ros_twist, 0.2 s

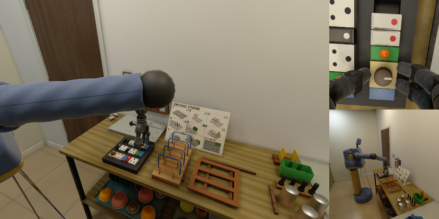R 715 -275 56, -2 2 -100, 95 31 -2, 39, tips 0 -33 176, 15 29 178, -15 29 177. Base. Camera 168 -915 738, 69 57 -45, 65 -76 2

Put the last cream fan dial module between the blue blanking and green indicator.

twist: {linear: {x: 0.002, y: 0.000, z: 0.023}, angular: {x: 0.00, y: 0.00, z: 0.00}}
gripper: {position: 0.025}
thumb: {thumb_x: 0.000, thumb_y: -0.053, thumb_z: 0.018}
index: {index_x: 0.000, index_y: 0.032, index_z: 0.009}
middle: {middle_x: 0.000, middle_y: 0.034, middle_z: 0.007}
cmd_vel: {linear: {x: 0.000, y: 0.000}, angular: {z: 0.00}}
